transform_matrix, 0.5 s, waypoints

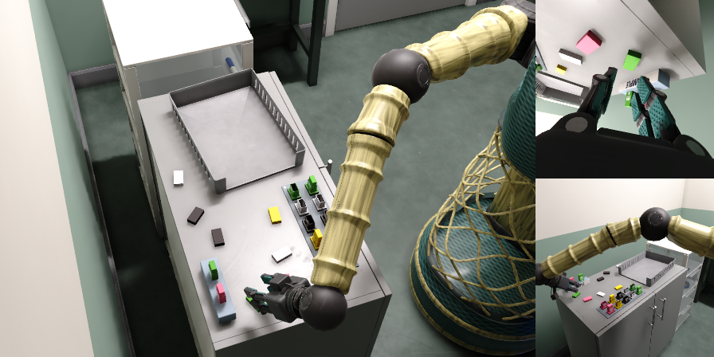R 970 -143 75, 2 -70 -72, 100 4 -1, 36. Base. Camera 1398 350 1264, -41 -47 -78, -77 64 2
matrix: -0.036 0.999 0.023 0.970 0.715 0.042 -0.698 -0.143 -0.698 -0.009 -0.716 0.075; gripper: 0.036
base: 0.000 0.000 0.000

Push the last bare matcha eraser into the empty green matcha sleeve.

matrix: -0.023 0.999 0.026 0.973 0.715 0.035 -0.699 -0.145 -0.699 0.002 -0.715 0.033
